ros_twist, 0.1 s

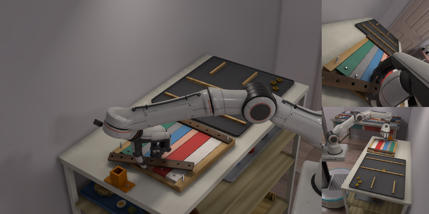R 678 167 49, -4 -5 -100, -27 -96 6, 39, tips 21 36 176, 34 97 178, 9 96 178, -14 57 94, -30 56 85. Base. Camera 121 1349 1132, 33 -77 -55, -93 -37 -4

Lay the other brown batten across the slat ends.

twist: {linear: {x: 0.002, y: 0.006, z: 0.004}, angular: {x: -0.17, y: 0.04, z: 0.23}}
gripper: {position: 0.038}
thumb: {thumb_x: 0.000, thumb_y: 0.000, thumb_z: 0.000}
index: {index_x: 0.000, index_y: 0.000, index_z: 0.000}
middle: {middle_x: 0.000, middle_y: 0.000, middle_z: 0.000}
ring: {ring_x: 0.000, ring_y: 0.000, ring_z: 0.000}
little: {little_x: 0.000, little_y: 0.000, little_z: 0.000}
cmd_vel: {linear: {x: 0.000, y: 0.000}, angular: {z: 0.00}}
